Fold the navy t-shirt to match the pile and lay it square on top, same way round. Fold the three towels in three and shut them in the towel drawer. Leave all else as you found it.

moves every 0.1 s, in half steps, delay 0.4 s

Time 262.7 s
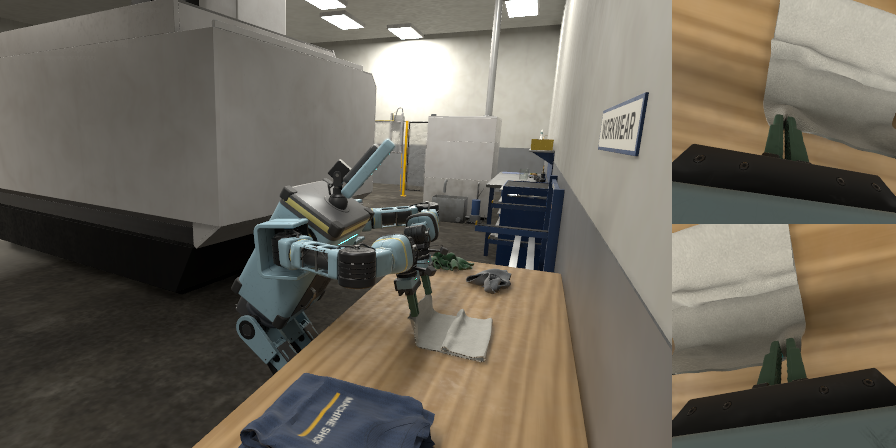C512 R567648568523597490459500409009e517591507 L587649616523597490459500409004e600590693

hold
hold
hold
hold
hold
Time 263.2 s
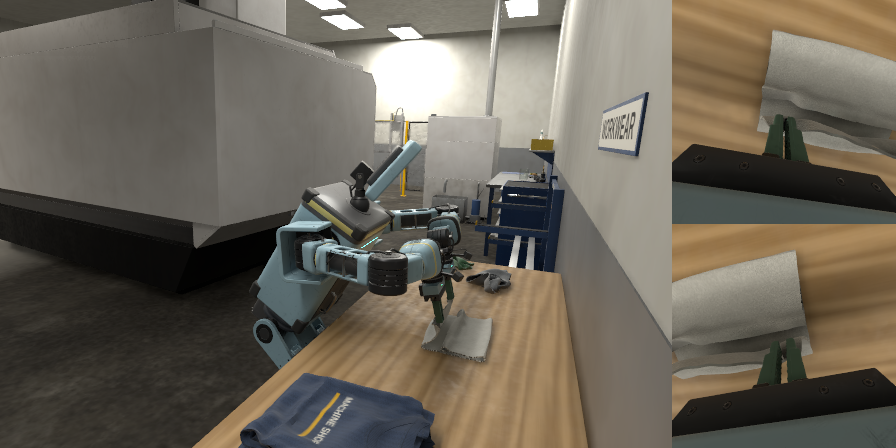C512 R583649561522597490459500409009e531591501 L603650609522597490459500409004e615590686

hold
hold
hold
R511502495505500511500 L511502495504500513500
R521502491511500524500 L519502490511500524500
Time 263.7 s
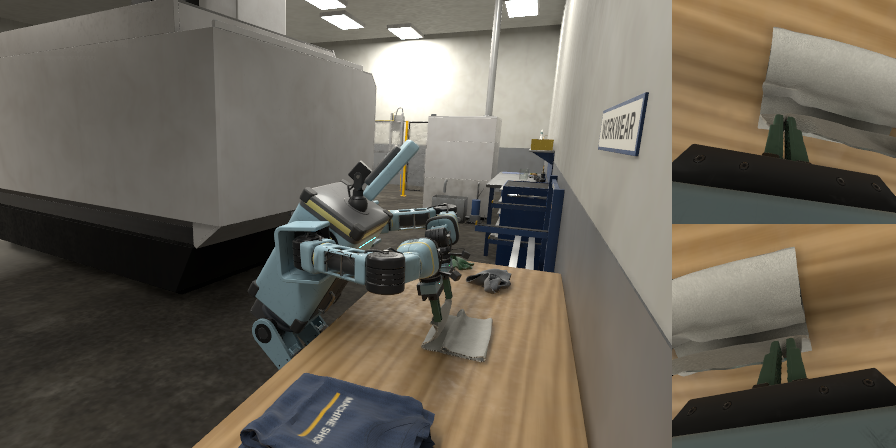C512 R582649562523597490459500409009e530591501 L602650609523597490459500409004e614590687

R526504489513500528500 L524504489513500528500
R526506489511500526500 L524506489513500528500
R523506491511500526500 L521506491513500528500
R521504493513500528500 L519506490513500526500
R519506492513500526500 L517506490511502526500
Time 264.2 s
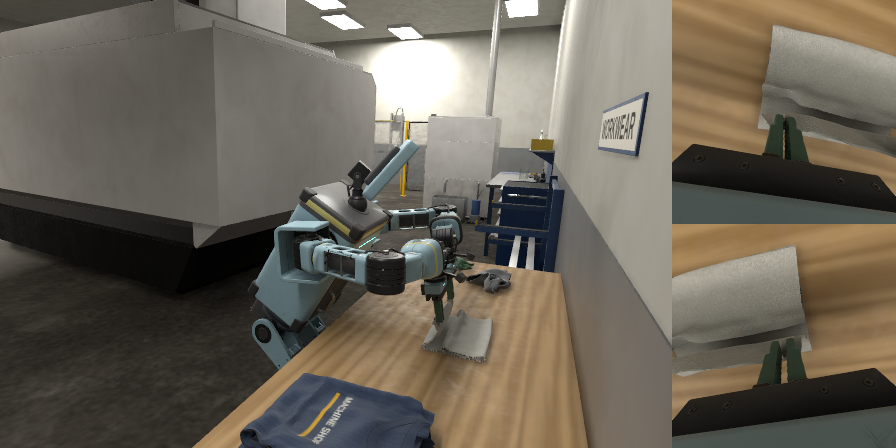C512 R584649561514599494459500409009e531592502 L604650608514599494459500409004e614590686

R517508490511500526500 L517506492511500528500
R517508492509500525500 L517508492513500526500
R517508492509500525500 L517510492513500526500
R517510492511500526500 L515510494511500526500
R515514494511500526500 L515514494511500524500
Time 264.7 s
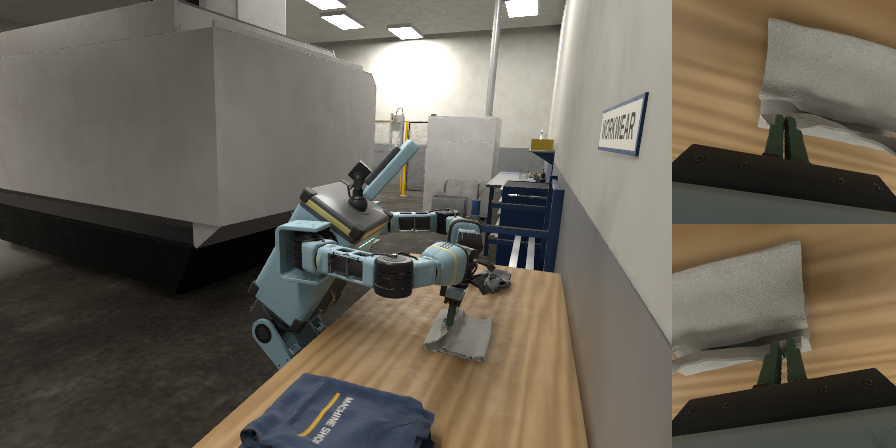C512 R590650558489599506459501409009e537595506 L610652605489599505459500409004e614594679

R515516494509500523500 L515516494511500524500e492514453
R513518492509500523500 L513518494511500526500
R513518494511500526500 L511518493511500526500
R511518495509500523500 L509518495511500524500
R506512497504500513500 L506510497506500513500
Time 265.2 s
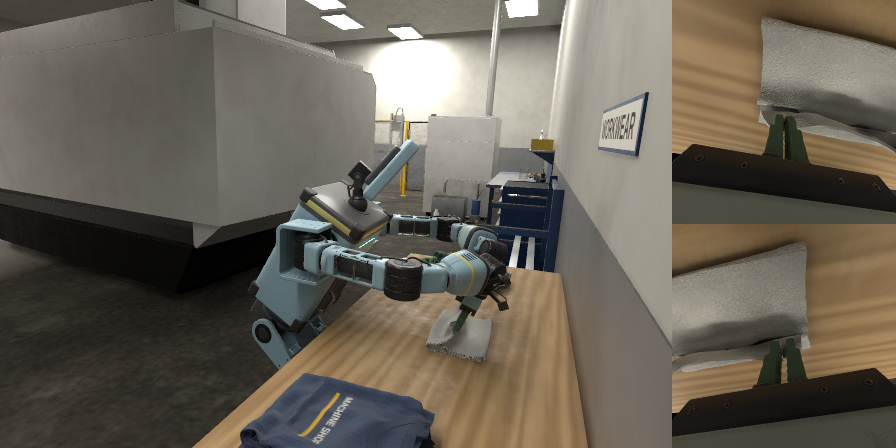C512 R595653556465592516460500409009e544600515 L615655603465592515459500409004e613599668

R502504498501500504500
hold
hold
hold
R500500500
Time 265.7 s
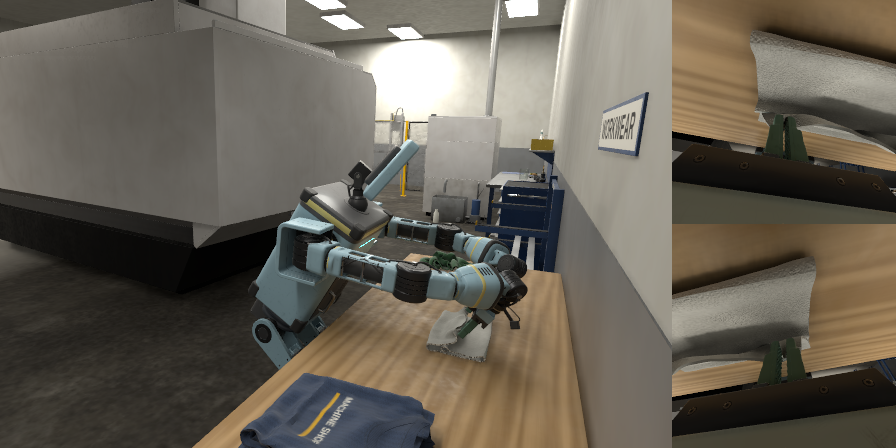C512 R598657555447582523459500409009e552605526 L618659602447581523459500409004e610604655

R504500499498500498500 L504502499500500498500
R513502494497500492500 L513504494497500494500
R519504490495500489500 L521504491495500489500
R521506491494500487500 L523504491494500487500
R521506491494500487500e500486498 L521504491494500485500
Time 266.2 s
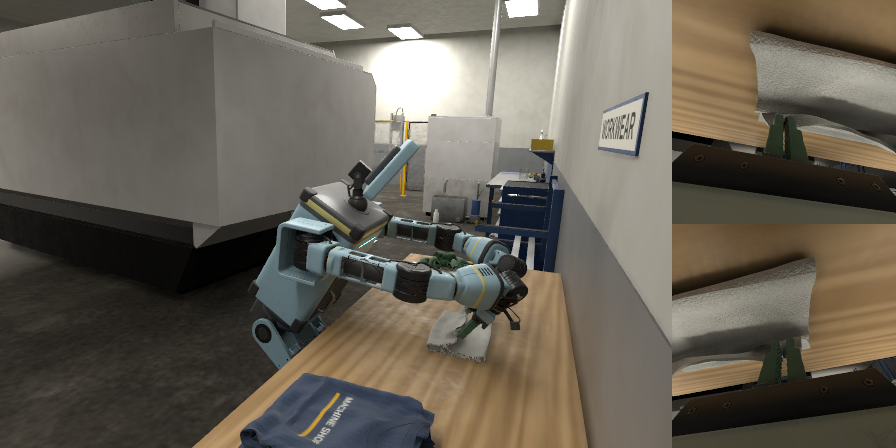C512 R598657555447582523459500409009e552605526 L618659602447582523459500409004e610604655

R522504489494500485500 L521504491494500485500
R521502491494500485500 L521504491494500487500
R521504491496500487500 L523504491494500487500
R522504489496500487500 L523504491494500487500
R523504491494500487500 L521504491496500487500
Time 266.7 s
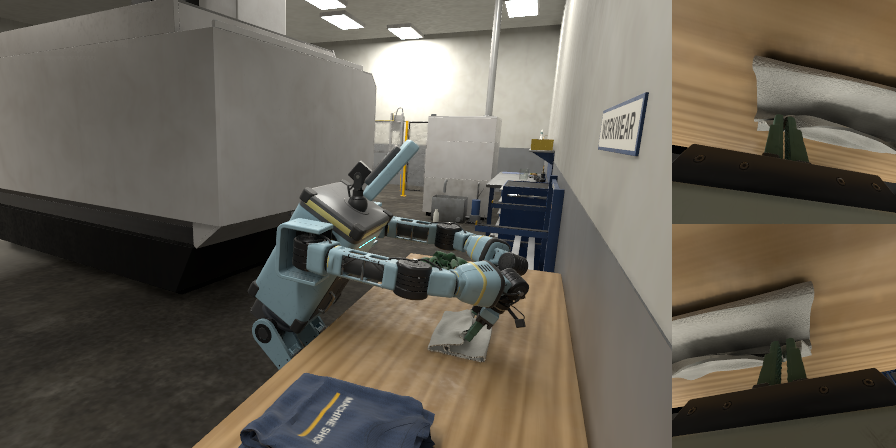C512 R603658552456588519459500409009e552603526 L623660600457588519459500409004e610603655

R517502492495500489500 L517504492495500489500
hold
hold
hold
hold
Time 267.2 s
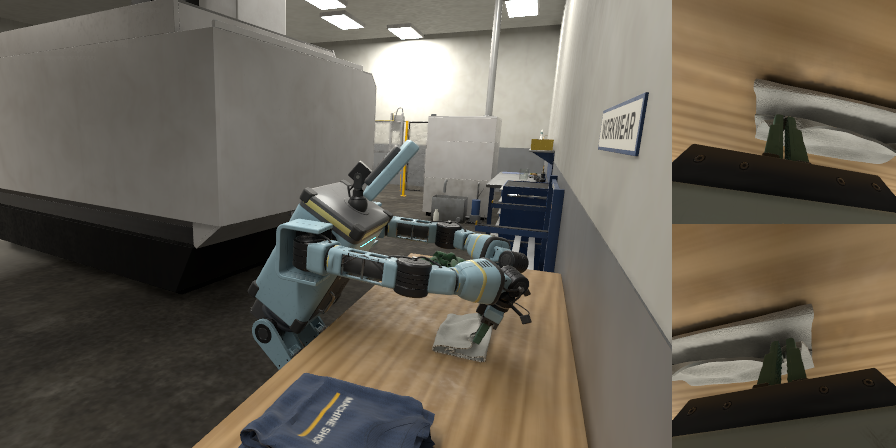C512 R609659550467593514459500409009e552602525 L629661597468593515459500409004e610602655

hold
hold
R500500502
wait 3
R499500494498500498510 L505500505500500498513e501490504
R498500488497500496527 L509500509499500496531
R498500486497500494500 L509500509497500494500
R501498490497500494505 L507498507497500494511
R505486491497500492500 L509486505495500491500
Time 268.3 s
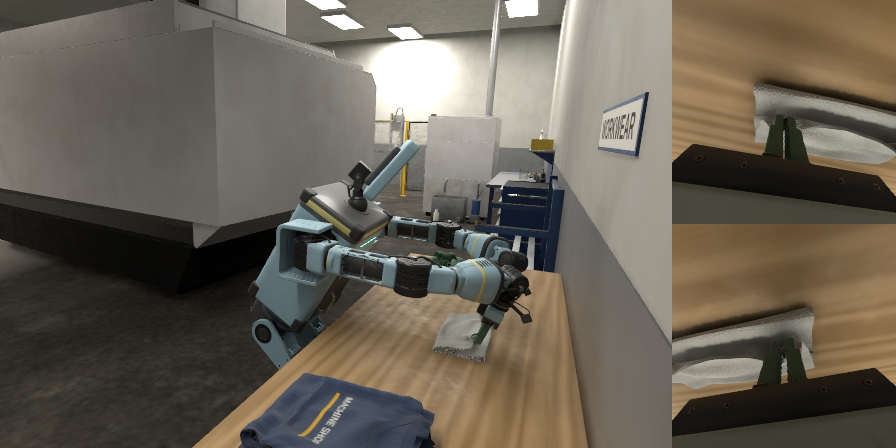C512 R609659550469594514459500409015e552602525 L630661597469594514459500409006e610602656

R507472493495500489500 L510472501495500489500
R507456493496500487500 L510456499496500487500
R505448493496500487503 L506448499496500487503
R498450498493500489500e482462482 L500448502494500487500
R490452503493500489500 L493452505493500489500
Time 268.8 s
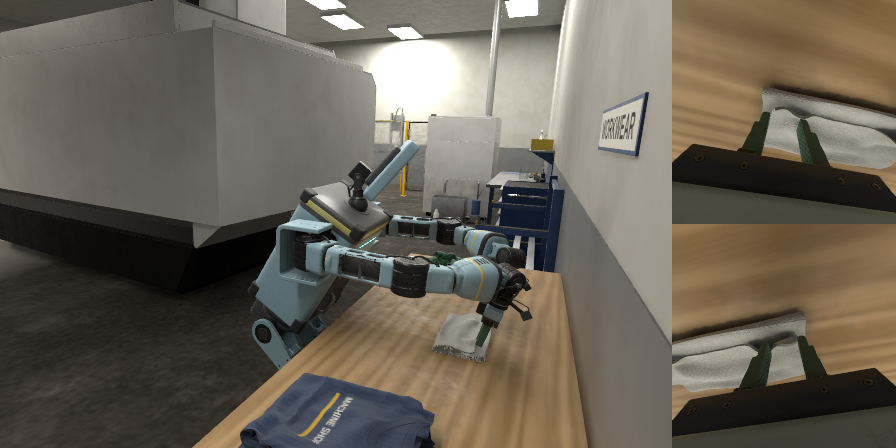C512 R610657546476596511459500409038e549600521 L633659599476596511459500409038e612599660

R481452508495500489500 L485452510495500489500
R470454510495500489500 L472454515496500487500
R460452517496500487500 L461452519494500487500
R451452522496500487503 L455452524495500489503
R442452525495500489500 L446450527495500489500e496464546
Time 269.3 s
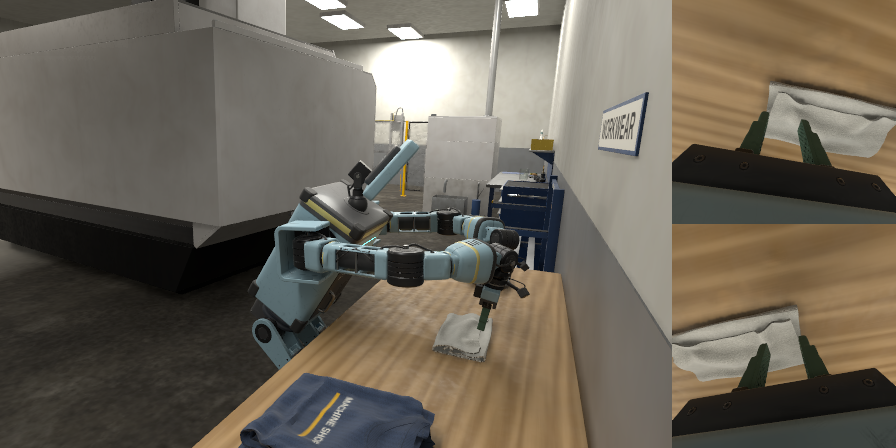C512 R609644546487599505459499409041e545591516 L633646600487599506459500409041e613591667

R442454525495500491500 L444454525495500489500e494460546
R461472517 L463472517497500494500e496480528
R487490506500500498500
hold
hold
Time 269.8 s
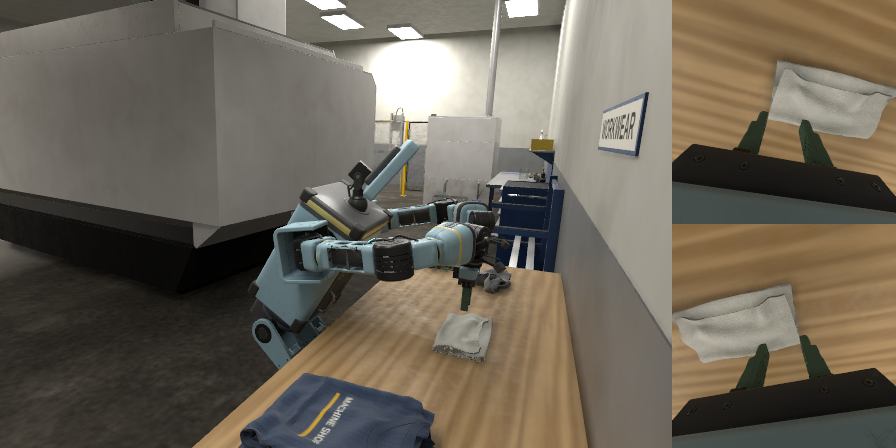C512 R596631551499600500459500409044e536584507 L620633605499600501459500409044e613583679

L498500500
hold
hold
hold
hold
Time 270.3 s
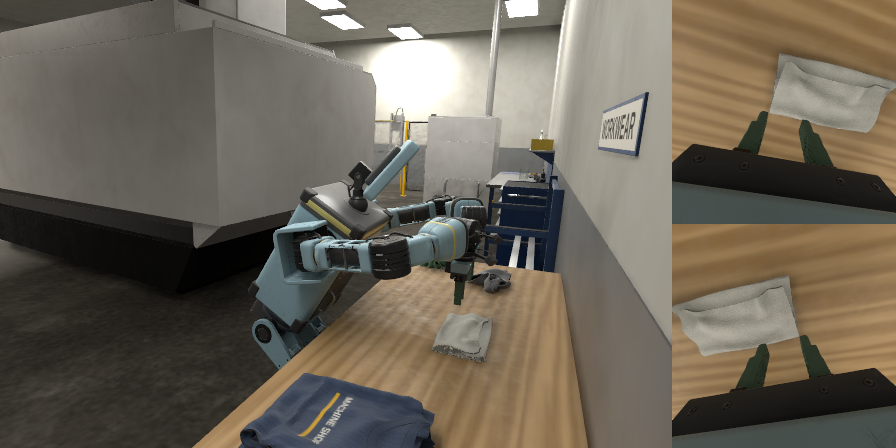C512 R593629553500600500459500409044e533582505 L617630607500600500459500409044e613581683

hold
B500501500
B499503500
B499506500
B499508500
R500500502 B499511500
B499513500
B499515500
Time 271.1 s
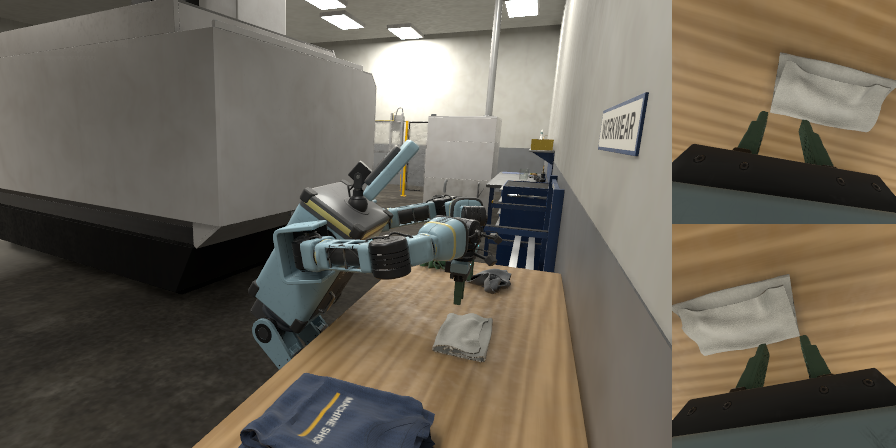C512 R593629553500600500459500409044e533582505 L617630607500600500459500409044e613581683

B499517500
B499519500
B498521500
B498523500
B498525499
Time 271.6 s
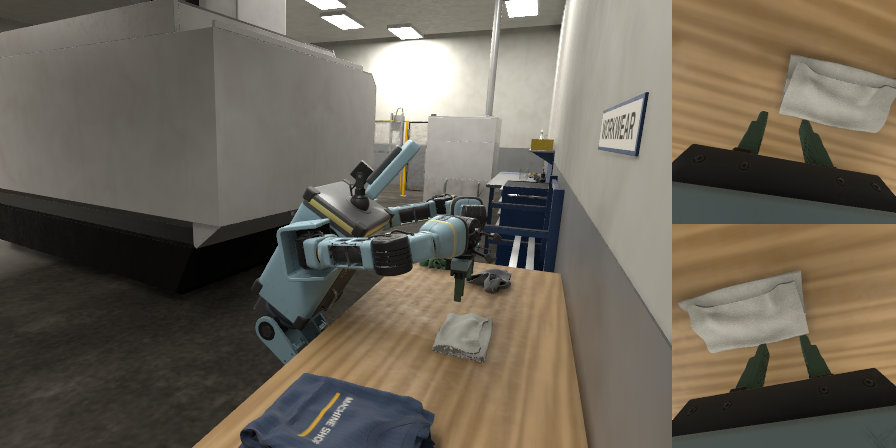C512 R595629560500600500459500409044e535582511 L620630614500600500459500409044e615581689

B498527499
B498529500
B498530500
B497531500
B497533500
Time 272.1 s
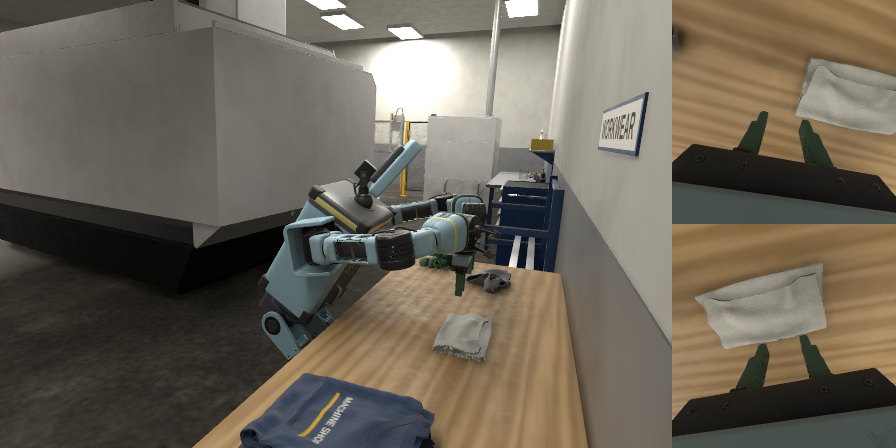C512 R599629572500600500459500409044e539582523 L624630626500600500459500409044e619581700

B497535500
B497536500
B497536500
B497537499
B497538499
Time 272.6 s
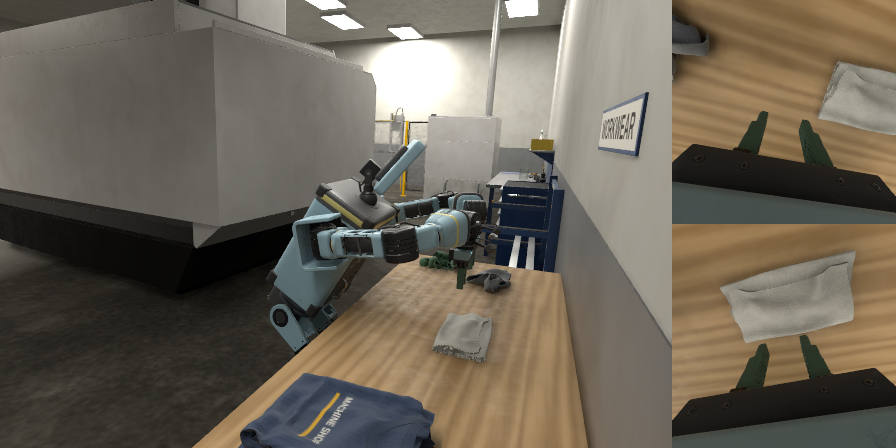C512 R605629588500600500459500409044e545582538 L629630642500600500459500409044e625581716

B497539500
B497539500
B497540500
B497540500
B497540500
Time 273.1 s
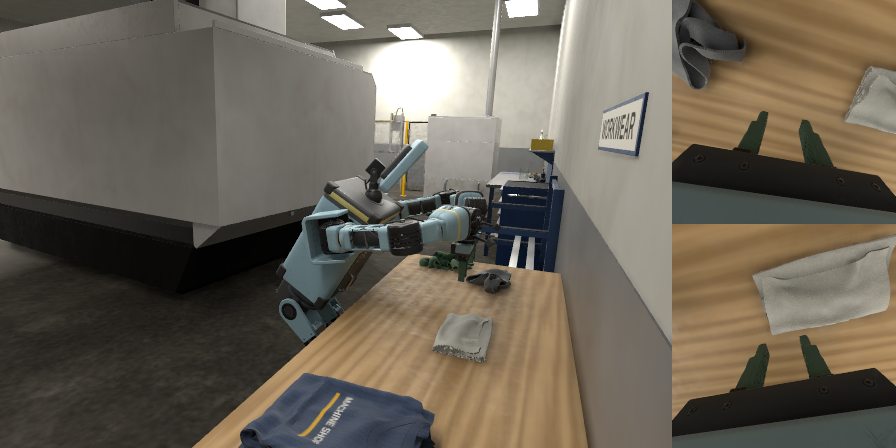C512 R612629607500600500459500409044e551582558 L636630661500600500459500409044e631581735

B497540499
B497540499
B497539500
B497539500
B497539500
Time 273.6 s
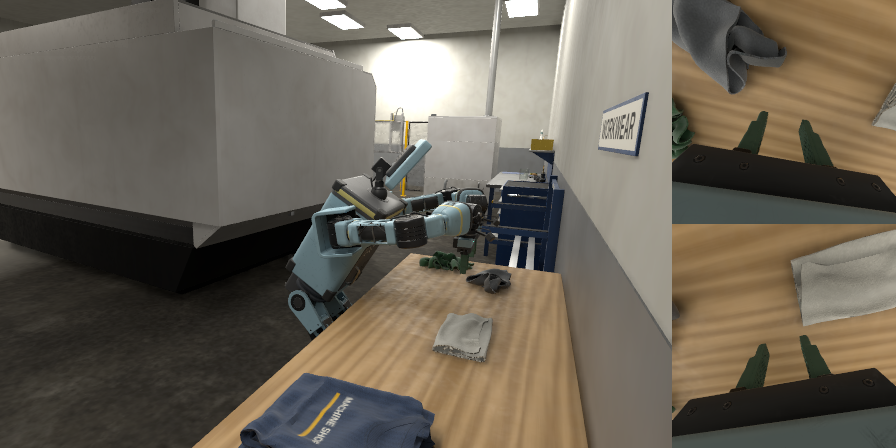C512 R619629628500600500459500409044e559582578 L644630682500600500459500409044e639581756

B497538500
B497536500
B497535499
B497535499
B497534500
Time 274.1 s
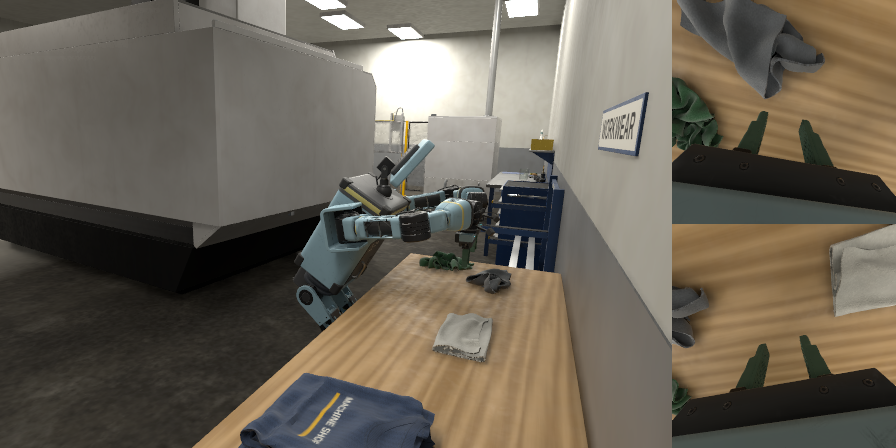C512 R627629648500600500459500409044e566582599 L651630702500600500459500409044e646581776

B497532500
B498530500
B498529500
B498527500
B498526500
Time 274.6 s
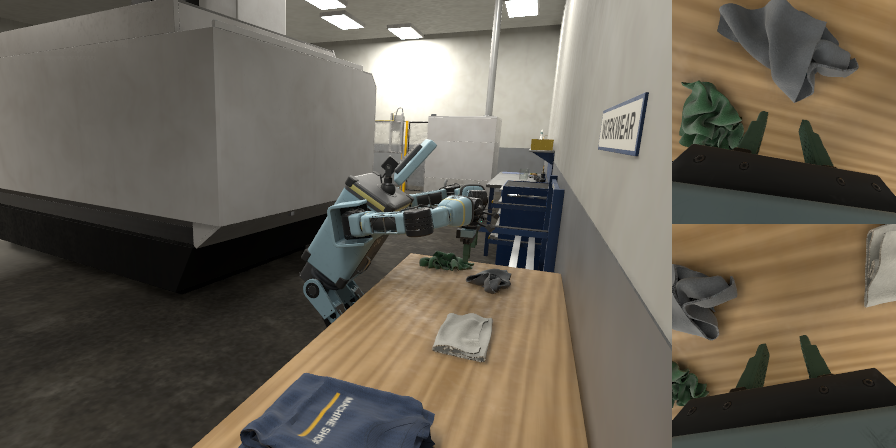C512 R633629666500600500459500409044e572582617 L658630720500600500459500409044e653581794

B498524500
B498522500
B498519500
B499517500
B499515500
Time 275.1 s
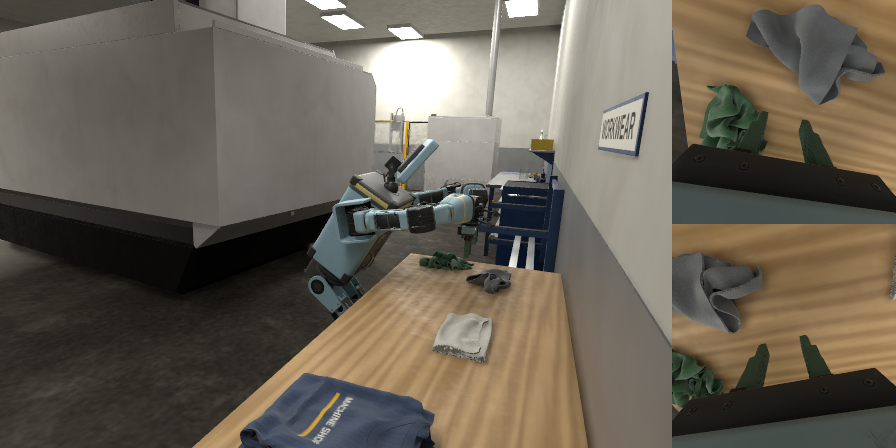C512 R638629681500600500459500409044e578582632 L663630735500600500458500409044e658581809

B499514499
B499511499
B499509500
B500506501
B500504500
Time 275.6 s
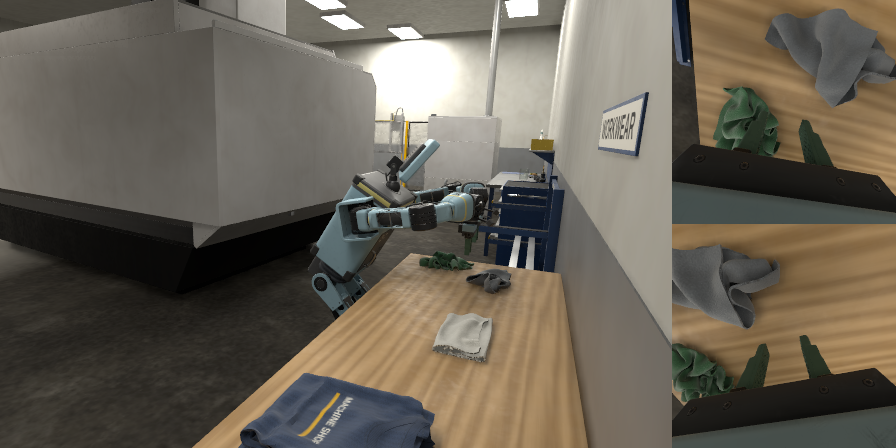C512 R642629690500600500459500409044e581582641 L666630744500600500458500409044e662581819

hold
hold
hold
B501502500
B506508501
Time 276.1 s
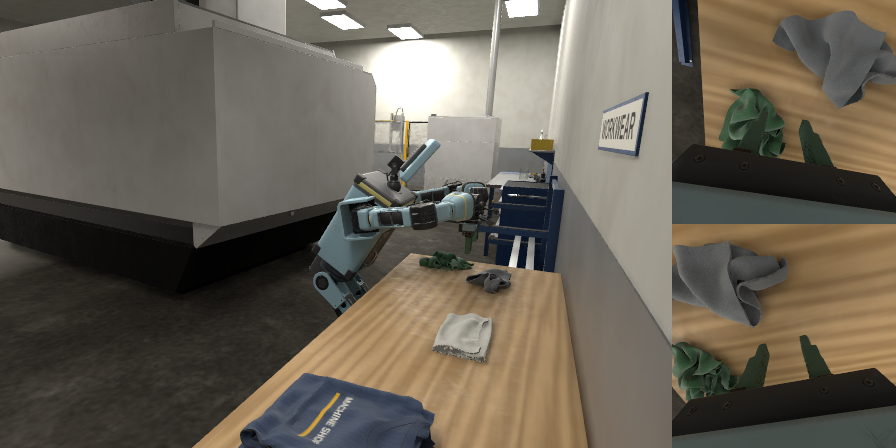C512 R643629693500600500459500409044e583582646 L667630747500600500458500409044e663581823

B512516503
B516522504
B516522504
B511516503
hold
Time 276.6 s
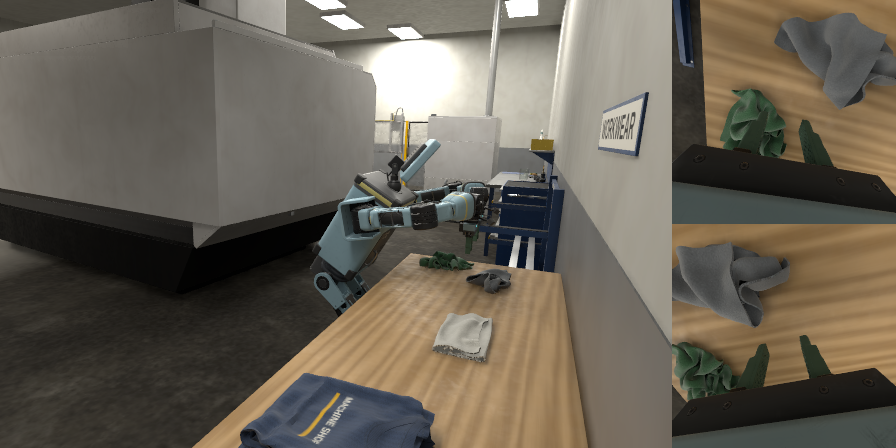C512 R644628694501600500459500409044e584582646 L669630748500600500459500409044e665581824

hold
hold
B496494499
B494492499
hold
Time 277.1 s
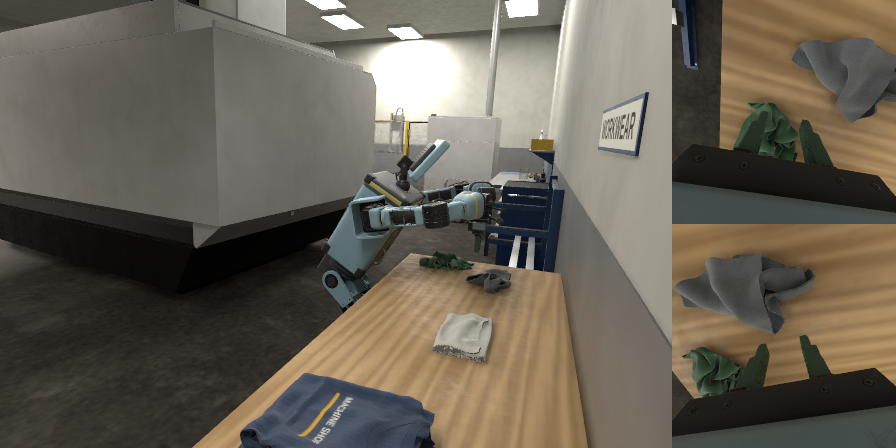C512 R655629701500600500460500408044e595582653 L679631755500600500460499409044e674581831

hold
hold
hold
hold
hold
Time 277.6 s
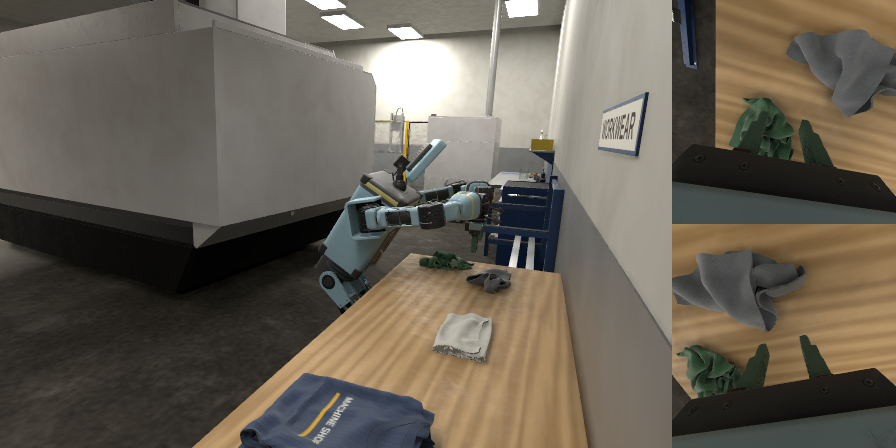C512 R651628698501600500459500409044e592582651 L675630753500600500459500409044e671581829

hold
hold
hold
hold
hold
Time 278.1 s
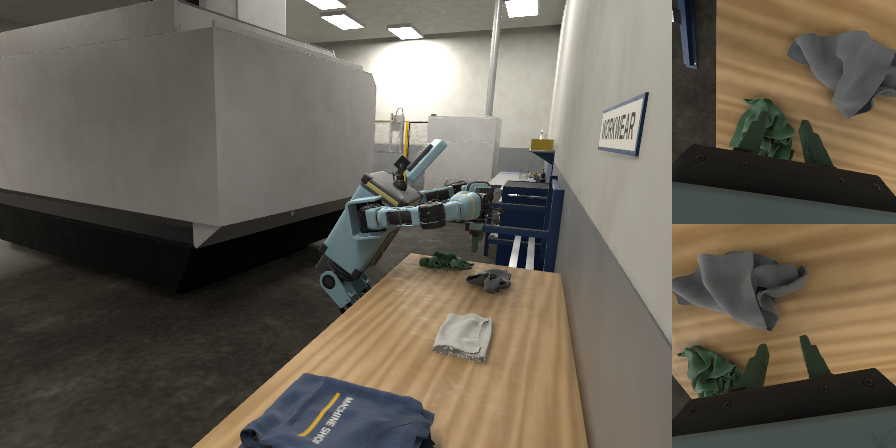C512 R652629699500600500460500409044e592582651 L676630753500600500459500409044e671581829

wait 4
B499499500
B498497499
B497496499
B497496499
R502500500500498500500 B500501500
R512506500500486500500 L506506499
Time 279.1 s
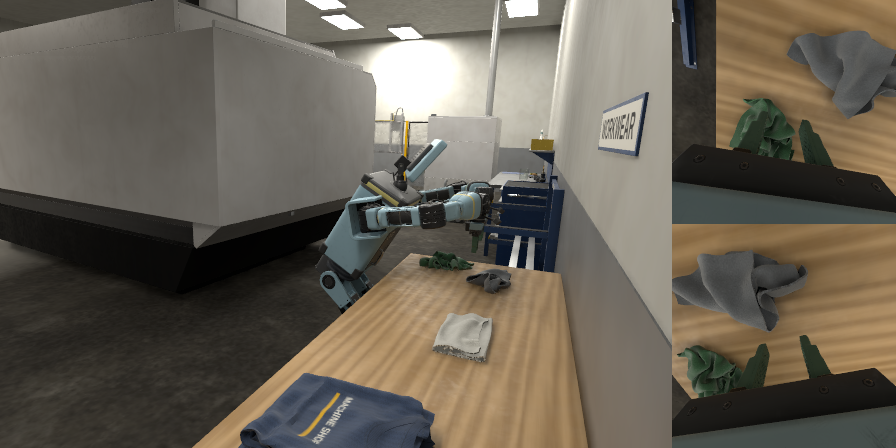C512 R652629699500600500460500409044e592582651 L676630753500600500459500409044e671581829

R528512502500472500500 L516514498
R531514498500464500500 L519516492
R529512496500462500500 L513512490500500498500
R531512498500462500500 L515514492
R532514500500462500500 L519516494498500498500
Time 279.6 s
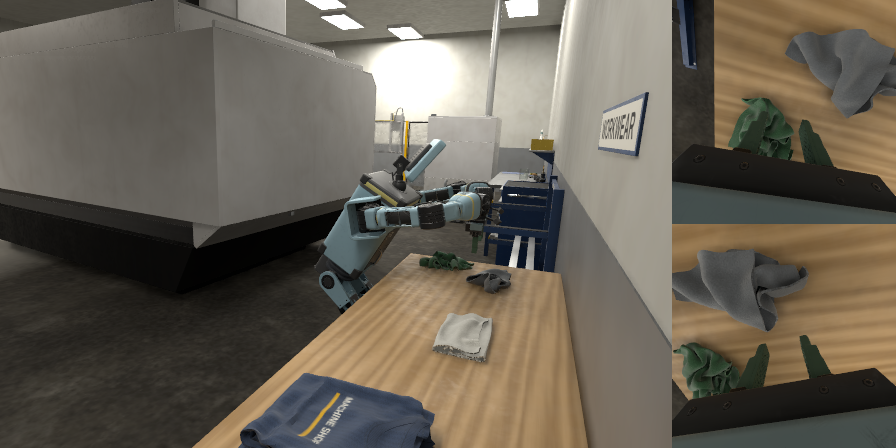C512 R653629699500600500466500406044e591583651 L676631753500600500459500409044e670581828

R531514498500462500500 L517516494
R531512496500464500500 L515514494
R531512496500464500500e516500518 L515512492
R531514498500462500500 L515514492500500498500
R531514498500462498500 L517516494
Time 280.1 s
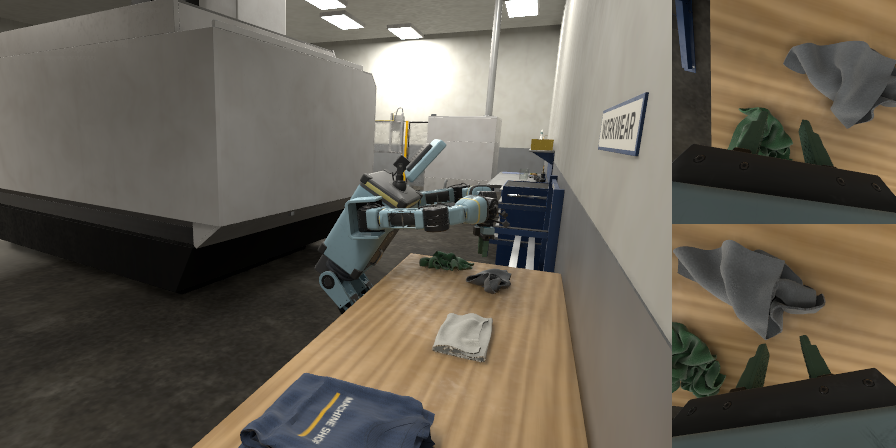C512 R661633698500600500502500400044e597586655 L680635750501600499459500409044e671583826

R531514498500462498500 L517516494
R531510498498464500500 L517512492498498498500
R530512500498464500500 L515514494
R531514498500462500500 L515514494
R531514498500462500500 L515514492
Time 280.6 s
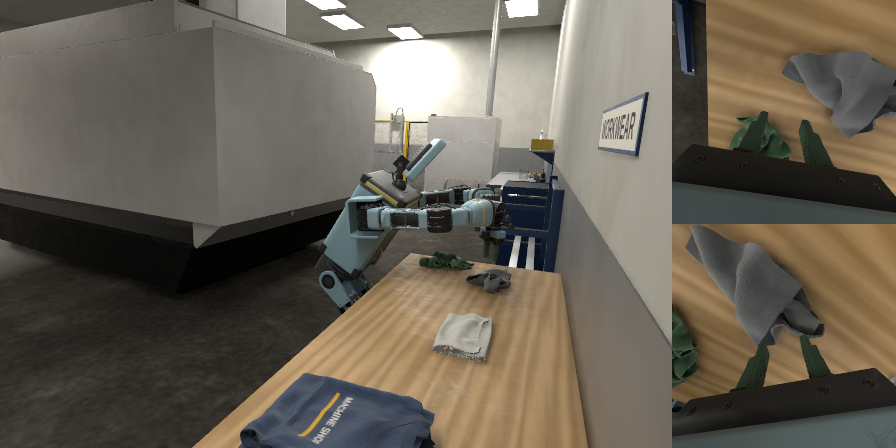C512 R669637697500600501537501407044e601588660 L685639749502600500459500409044e671585824

R531512498500464500500 L515514492498500498500
R531512498500464498500 L517514494
R531512498500462498500 L517514494
R531514498500462500500 L517516494
R531514498500462500500 L515516494
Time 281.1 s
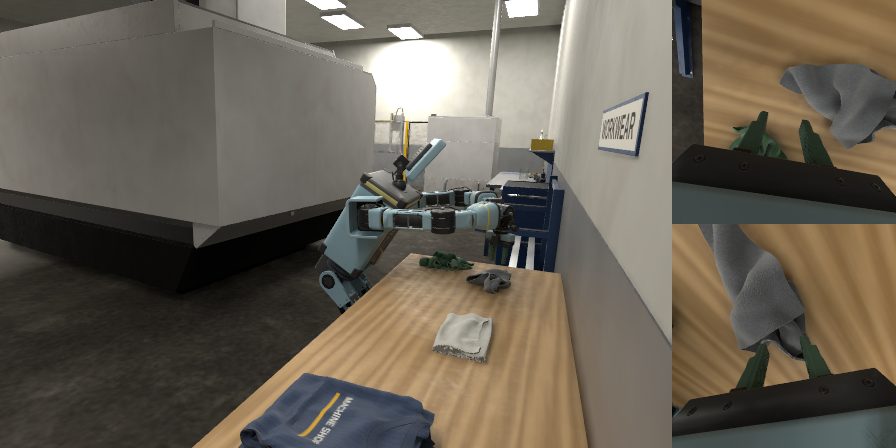C512 R678640697499600500567500426044e607591667 L689643746503600499460500408044e671587822

R531512498500464500500 L515514494500500498500
R518508498498478500500 L511508495
R506502499498492500500
hold
R500500500
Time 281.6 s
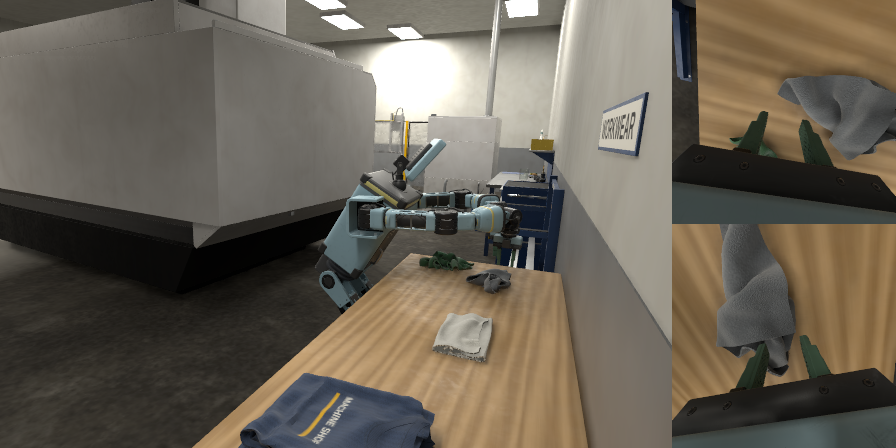C512 R686644696500600501589501454044e612593675 L694647745504600498460500408044e671590820

hold
hold
hold
R502500498
hold
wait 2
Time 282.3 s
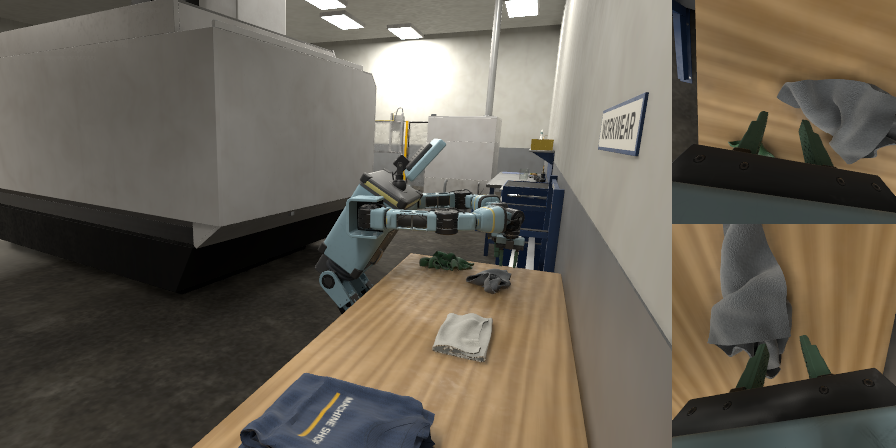C512 R688644696500600500592500460044e613594678 L695648744505600498460500408044e671590819

R498500500500490500500 L502502498500516500500
R498502500500480500503 L504506499500530500503
R500504498500476500500 L504510499502534502500
R500506498500476500500 L506512499502534502500
R498508498500476500500e499498494 L504512497502536502500e499504494
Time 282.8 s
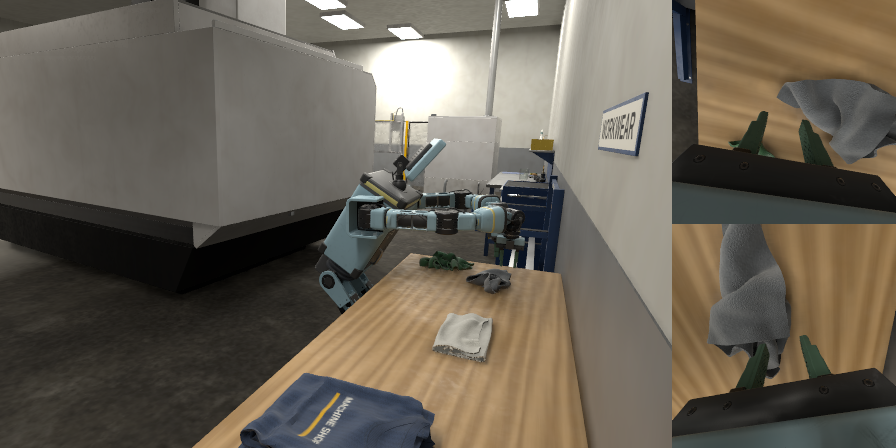C512 R688644695500600500592500460044e613594679 L695648744505600498458500409044e671590819

R498510498500476500500e499498494 L504512497502536500500e499502494
R500510498500478500500 L504512499502534500500e501506494
R500510498502478500503 L504514499502534500503e498506498
R500514498500476500500 L504518499502534500500
R500516498500476500500 L504516499502534502503
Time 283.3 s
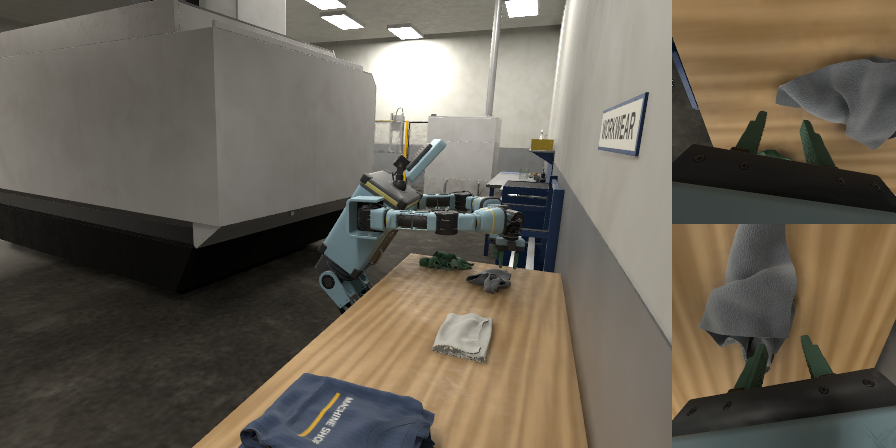C512 R688646695500600500598500482047e613594678 L696651744503600498431500428047e671592818

R498522500500476500500 L502522500502536502500
R500514500500478500500 L502518498500536500500
R498516500500478500500 L502518500502534500500
R500518500500476500503 L502520500502534500503
R500520498500476500500 L502522500502534502500
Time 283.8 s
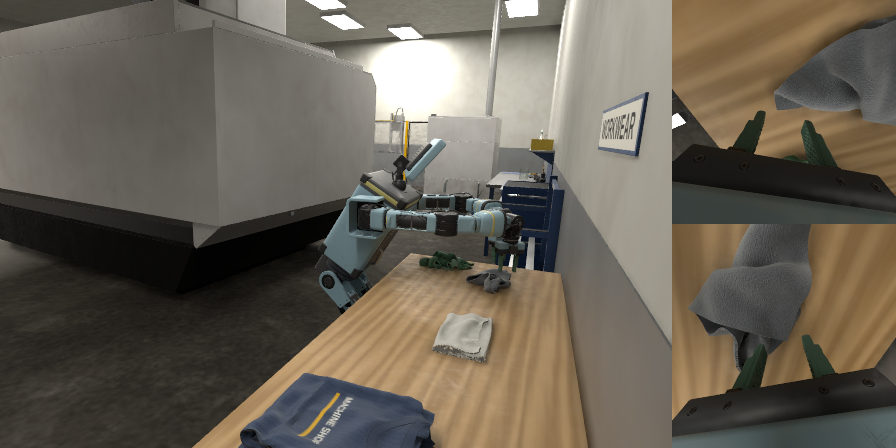C512 R688650695500600500600500504050e613595677 L697655744501600499411501454051e671594816

R500520500500478500500 L500522500502532502500
R500520500500488500500 L500522500500520500500
R500524500500496500500 L500524500e502506496
R500528500 L500528500
R498530500 L500530500
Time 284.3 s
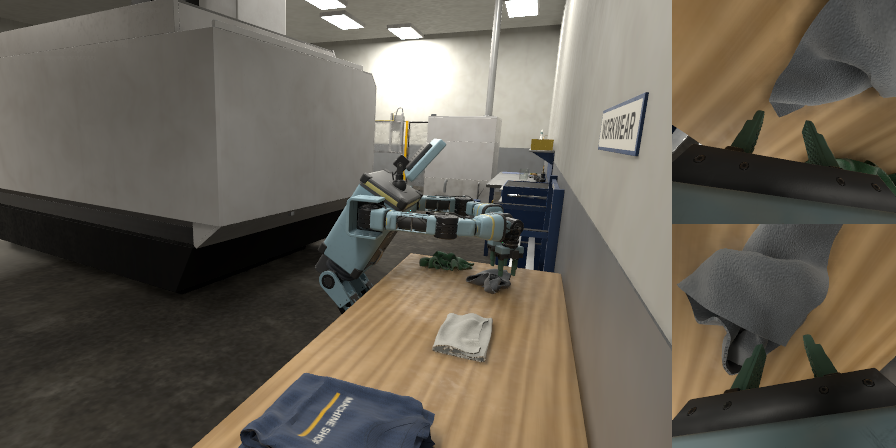C512 R688655694500600500596500526053e613598677 L698661744500600500401500486054e671598815

R500530500 L500530498
R500534500500500500497 L500530500
R500522500500500500496 L500518500
hold
R500502500500500500503
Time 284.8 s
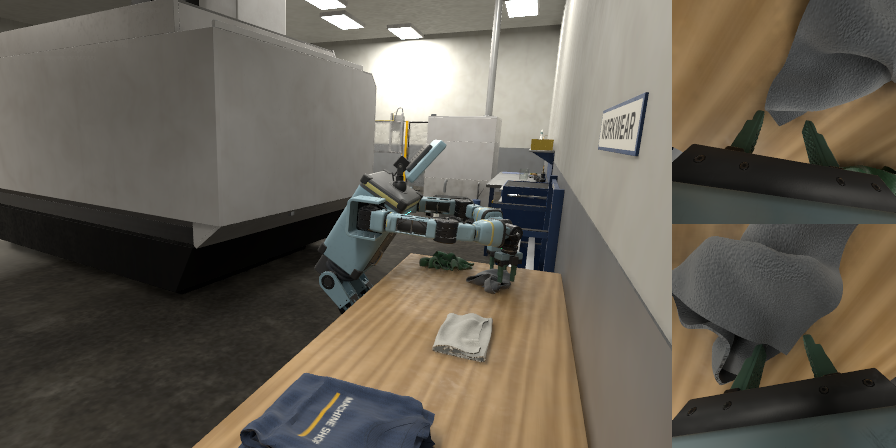C512 R688662694500600500595500530053e613602677 L697668744500600500400500491054e671601815

hold
hold
hold
hold
R500502500500500498492 L500502500500500500493
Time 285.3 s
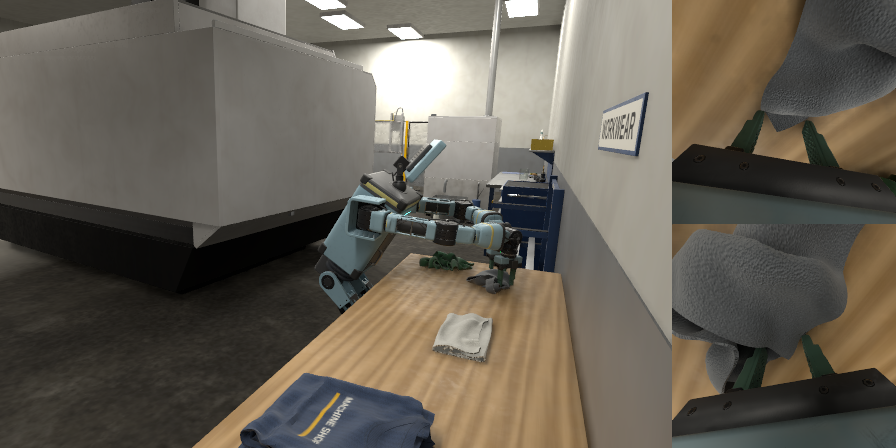C512 R688665694500600500595500530052e613605678 L697671744500600500400500491054e671603814

hold
L500500500
hold
R500502500500500500494 L500500500500500500492
hold
hold
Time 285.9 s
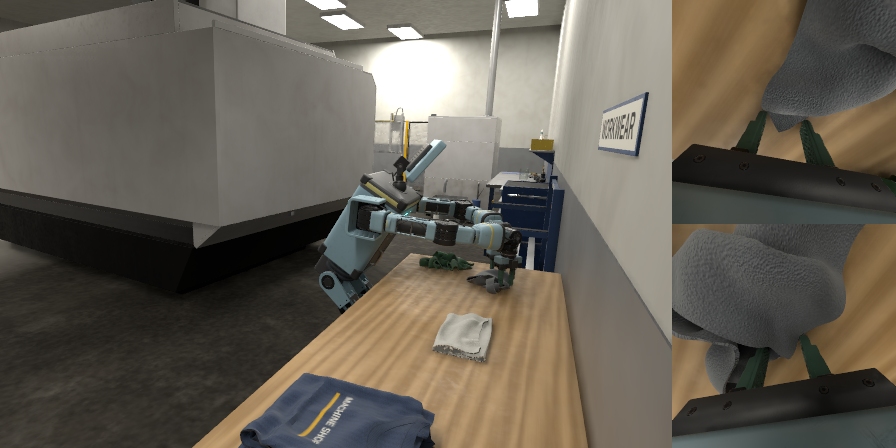C512 R688665694500600500595500530044e613605677 L697671744500600500400500491047e671603814

hold
R502502500500500500494 L500500500500500500493
Re501494504
R500500500
hold
hold
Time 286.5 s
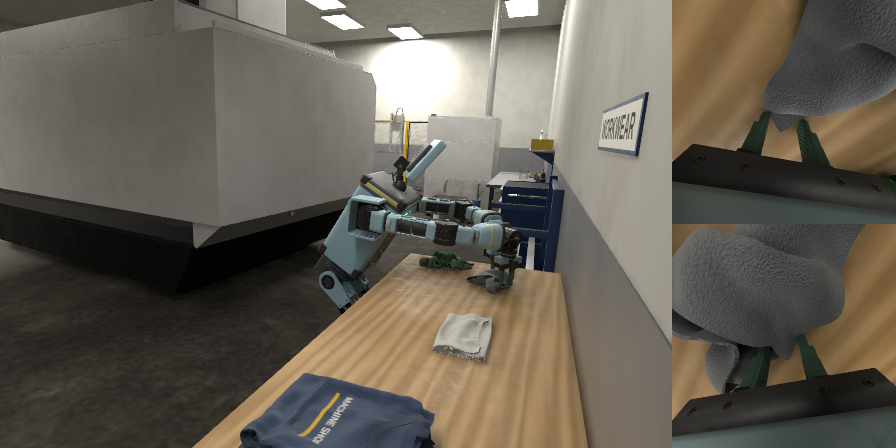C512 R688665694500600500595500530033e613605677 L697671744500600500400500491033e671603814

R500500500500500500493 L502500500500500500494
hold
hold
hold
R502500500500500500494 L500502500502500500493
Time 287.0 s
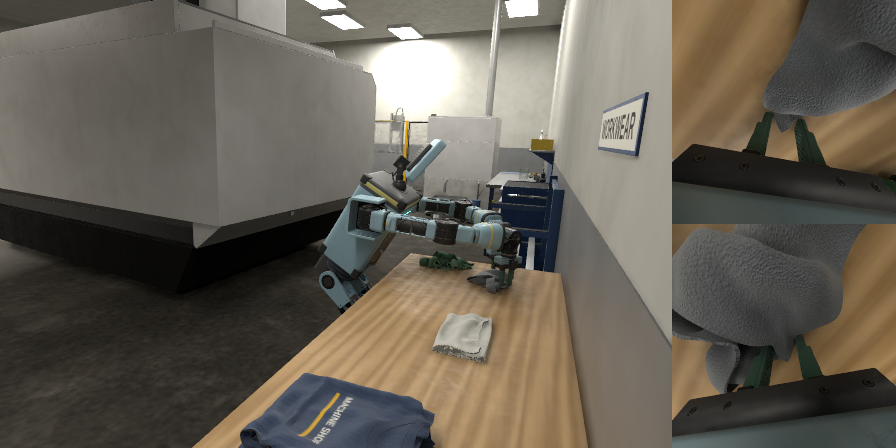C512 R688666694500600500595500530026e613604677 L697671744501600500400500491026e671603814

hold
R500502500
L500500500
hold
R500500500500500500493 L500500500500500500493
hold
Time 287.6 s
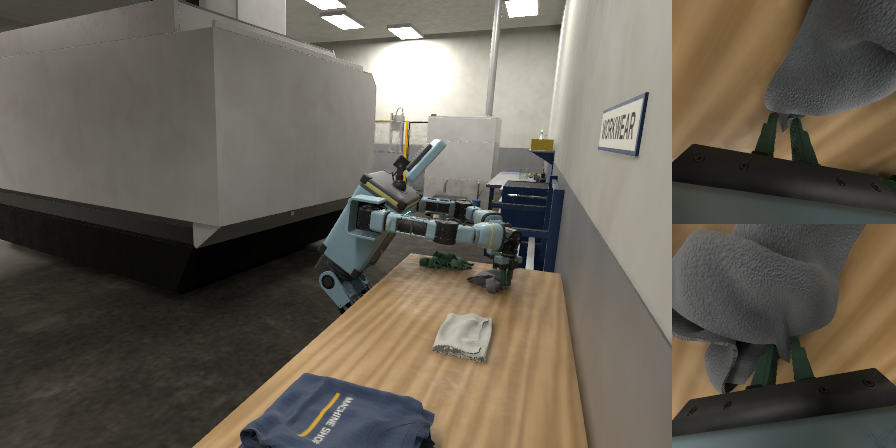C512 R688665695500600500595500530019e613604678 L697671744500600500400500491019e671603814

hold
hold
R500500500500500500494 L500500500500500502494
R500500500500500500494 L500500500500500502494
hold
hold
